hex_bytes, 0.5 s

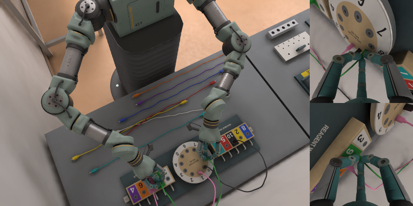R 20 971 16, 56 66 -50, 49 -75 -45, 6, tips 0 -15 146, 9 3 144, -9 3 143. L 222 971 115, -4 65 -76, 4 76 65, 6, tips 0 15 146, 9 -3 143, -9 -3 143. Base. Camera 1868, 0 94 35, 100 0 0

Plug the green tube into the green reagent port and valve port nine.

8028107F1800800800FFF80080C7F580080080080180E8058007E37ED800800800FFF8007EA7F08007EE80C7FC7EF80D800800800
